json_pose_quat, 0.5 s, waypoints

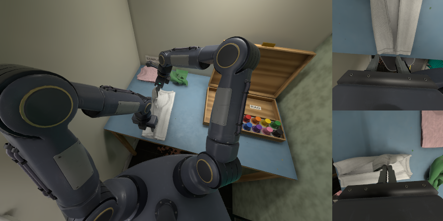R 564 -111 138, 13 22 -97, 86 -51 0, 4. L 338 4 93, 0 0 -100, -51 -86 0, 48. Base. Head -15 57. Camera 40 -19 705, 52 -14 -84, -26 -97 0
{"right": {"position": [0.564, -0.111, 0.138], "rotation": [0.065, -0.861, -0.492, -0.110], "gripper": 0.004}, "left": {"position": [0.338, 0.004, 0.093], "rotation": [0.001, 0.965, -0.262, 0.000], "gripper": 0.048}, "base": [0.000, 0.000, 0.000], "head": [-0.261, 0.995]}

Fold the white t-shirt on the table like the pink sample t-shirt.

{"right": {"position": [0.607, -0.040, 0.138], "rotation": [0.067, -0.860, -0.493, -0.114], "gripper": 0.001}, "left": {"position": [0.352, 0.033, 0.095], "rotation": [-0.002, 0.965, -0.262, -0.001], "gripper": 0.043}, "base": [0.000, 0.000, 0.001], "head": [-0.259, 0.995]}
